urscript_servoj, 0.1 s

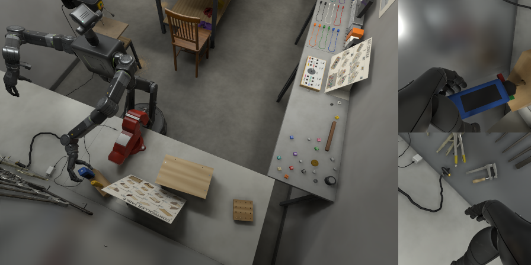R joints 121 73 -94 124 78 -89 46, 402 -329 332, 0 -17 -98, 100 0 0, 96, tips 15 -12 123, 21 105 124, 4 106 125, -13 107 121, -28 104 102. L joints 94 14 -120 56 35 -72 35, 706 277 190, 15 89 -44, -99 15 -4, 70, tips 15 -4 124, 21 -89 125, 4 -90 125, -13 -90 122, -27 -90 109. Torso joints 374. Base. Camera 680 1004 1380, -37 -16 -91, -39 92 -1
servoj([2.1180, 1.2742, -1.6426, 2.1612, 1.3584, -1.5505, 0.7967]) # right
rq_move(0) # right
set_thumb([0.015, -0.012, 0.123]) # right
set_index([0.021, 0.105, 0.124]) # right
set_middle([0.004, 0.106, 0.125]) # right
set_ring([-0.013, 0.107, 0.121]) # right
set_little([-0.028, 0.104, 0.102]) # right
servoj([1.6393, 0.2398, -2.0935, 0.9716, 0.6025, -1.2576, 0.6151]) # left
rq_move(69) # left
set_thumb([0.015, -0.004, 0.124]) # left
set_index([0.021, -0.089, 0.125]) # left
set_middle([0.004, -0.090, 0.125]) # left
set_ring([-0.013, -0.090, 0.122]) # left
set_little([-0.027, -0.090, 0.109]) # left
set_torso([0.374])
set_base([0.000, 0.000, 0.0000])

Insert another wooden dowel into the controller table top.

rq_move(1) # right
set_thumb([0.016, -0.012, 0.123]) # right
set_index([0.021, 0.106, 0.124]) # right
set_ring([-0.013, 0.107, 0.122]) # right
set_little([-0.028, 0.105, 0.102]) # right
servoj([1.6585, 0.1914, -2.0627, 0.9845, 0.6218, -1.3257, 0.5983]) # left
rq_move(68) # left
set_index([0.021, -0.090, 0.125]) # left
set_middle([0.004, -0.090, 0.126]) # left
set_ring([-0.013, -0.089, 0.122]) # left
set_little([-0.027, -0.092, 0.109]) # left
set_base([0.000, 0.000, -0.0001])
